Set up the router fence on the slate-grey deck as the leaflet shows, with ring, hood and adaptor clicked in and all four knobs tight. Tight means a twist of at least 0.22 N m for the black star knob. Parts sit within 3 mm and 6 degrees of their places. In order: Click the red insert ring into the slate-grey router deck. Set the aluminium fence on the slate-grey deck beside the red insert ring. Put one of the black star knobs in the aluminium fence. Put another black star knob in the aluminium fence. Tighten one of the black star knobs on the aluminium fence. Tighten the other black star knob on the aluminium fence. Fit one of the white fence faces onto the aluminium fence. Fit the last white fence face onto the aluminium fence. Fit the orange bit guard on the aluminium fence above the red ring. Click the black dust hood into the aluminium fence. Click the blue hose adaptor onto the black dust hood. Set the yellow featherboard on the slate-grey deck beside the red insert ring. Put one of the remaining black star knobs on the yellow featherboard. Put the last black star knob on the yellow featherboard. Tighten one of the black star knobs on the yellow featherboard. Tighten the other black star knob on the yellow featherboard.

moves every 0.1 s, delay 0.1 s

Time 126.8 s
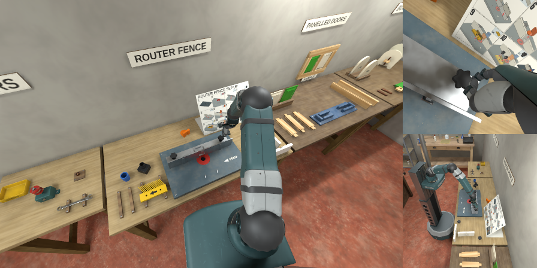C551 R545707403513587453483548586000t533578594i526617618m506540564e543581345

R500500481i499493503
R493500482499498500500i502491503
R485501488499496500500i504491503
R479501499500495500500i506493502
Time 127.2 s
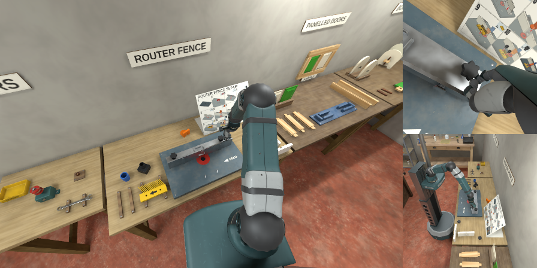C551 R544707397513587453484549586000t533578594i522609622m506540564e544577344

R477500510500495500500i506497501
R482500518500496500500i505502499
R488500521500497500500i504507498
R497500519i503514497
